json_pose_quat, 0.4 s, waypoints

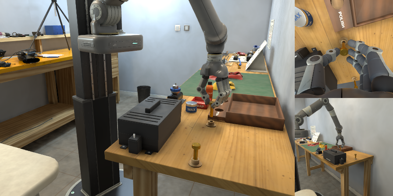R 569 185 115, 3 0 -100, 99 10 3, 22, tips 0 -23 176, 30 20 177, 0 22 178, -30 21 178. Base. Camera 1079 -689 440, -69 66 -30, 69 72 0
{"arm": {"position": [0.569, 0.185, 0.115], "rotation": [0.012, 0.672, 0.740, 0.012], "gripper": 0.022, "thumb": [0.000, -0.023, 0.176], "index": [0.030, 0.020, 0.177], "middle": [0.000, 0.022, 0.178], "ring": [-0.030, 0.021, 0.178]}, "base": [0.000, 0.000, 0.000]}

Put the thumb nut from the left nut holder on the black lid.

{"arm": {"position": [0.538, 0.172, 0.178], "rotation": [0.008, 0.492, 0.871, 0.013], "gripper": 0.007, "thumb": [0.000, -0.022, 0.175], "index": [0.030, 0.019, 0.177], "middle": [0.000, 0.020, 0.177], "ring": [-0.030, 0.021, 0.177]}}
